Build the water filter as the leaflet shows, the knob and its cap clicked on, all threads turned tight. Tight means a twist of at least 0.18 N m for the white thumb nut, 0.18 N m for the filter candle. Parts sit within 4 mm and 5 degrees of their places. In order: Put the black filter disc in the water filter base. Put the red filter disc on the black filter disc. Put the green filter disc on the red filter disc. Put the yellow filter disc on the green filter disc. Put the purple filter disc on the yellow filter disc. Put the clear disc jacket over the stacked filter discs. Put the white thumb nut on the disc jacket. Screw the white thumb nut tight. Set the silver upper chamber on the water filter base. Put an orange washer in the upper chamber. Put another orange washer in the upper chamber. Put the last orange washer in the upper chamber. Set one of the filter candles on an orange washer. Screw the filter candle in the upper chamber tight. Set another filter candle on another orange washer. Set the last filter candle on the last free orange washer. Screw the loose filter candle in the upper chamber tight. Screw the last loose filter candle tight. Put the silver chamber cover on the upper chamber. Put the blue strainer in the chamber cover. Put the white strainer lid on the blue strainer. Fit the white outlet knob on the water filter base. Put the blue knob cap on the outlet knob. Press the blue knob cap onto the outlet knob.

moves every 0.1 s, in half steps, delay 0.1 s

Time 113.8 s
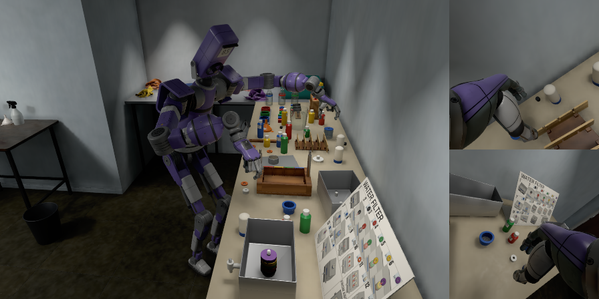C526 R520659521500600500558500418044t515517625i524576626m506577625r490540566e432628539 L650667691500600500402500518071t515497624i524411625m506410625r490460566e563619737

L543554591
L529556557
L512556525
L503536507
hold
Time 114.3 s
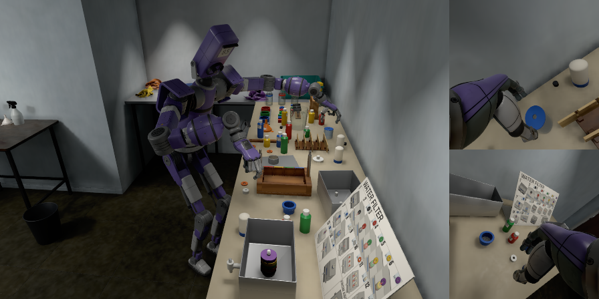C526 R520659521500600500558500418044t515517625i524576626m506577625r490540566e432628539 L657682707500600500402500518071t515497624i524411625m506410625r490460566e563623735

L498500499
L498500499500498500500
hold
hold
hold
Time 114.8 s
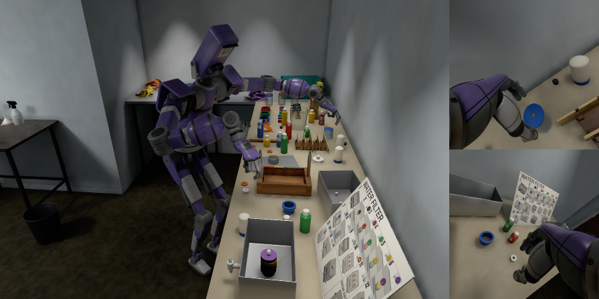C526 R520659521500600500558500418044t515517625i524576626m506577625r490540566e432628539 L657682707500600500401500517071t515497624i524411625m506410625r490460566e563623735

hold
hold
L501500498
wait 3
L499524502
L499546502
L500554500e505512489
L500544500
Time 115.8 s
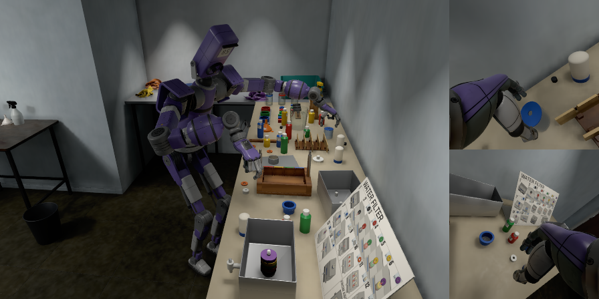C526 R520659521500600500558500418044t515517625i524576626m506577625r490540566e432628539 L657689707500600500401500517071t515497624i524411625m506410625r490460566e564625733

L500526500501502498500
hold
L500500500500500500500
hold
R501504496 L500500500t500497500i500503500m500503500
R508526479 Lt500491500i500509500m500508500
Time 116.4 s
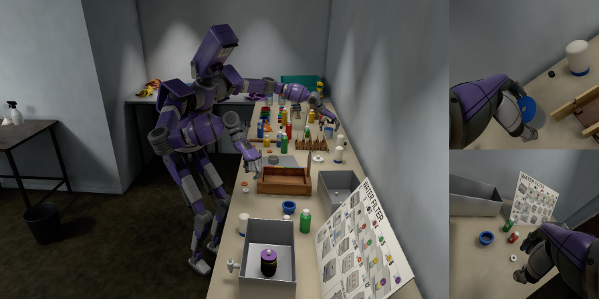C526 R520659521500600500558500418044t515517625i524576626m506577625r490540566e432628539 L657693707500600500402500518071t515497624i524411625m506410625r490460566e564626733

R515552454 Lt500487500i500512500m500512500
R521574434 Lt500488500i500511500m500511500
R524586424 Lt500496500i500502500m500502500
R526590425 Lt501491499i499503500m500502499r500499498
R525590430 Lt501484498i499506499m500505498r500500497
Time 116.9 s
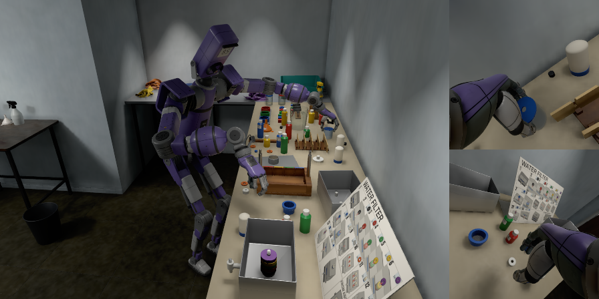C526 R525676506499600501558501418044t515517625i524576626m506576625r490540566e438635541 L657693707500600500402500518053t515488625i524420625m506420626r490460566e564626733

R514580456 Lt501484498i499507499m500507498
R504562483 Lt501483498i499511499m500510499r500500497
R501536496 Lm500510499r500500497
R501512498498502499500
R500502500 Lt501482497i499509499r500500497
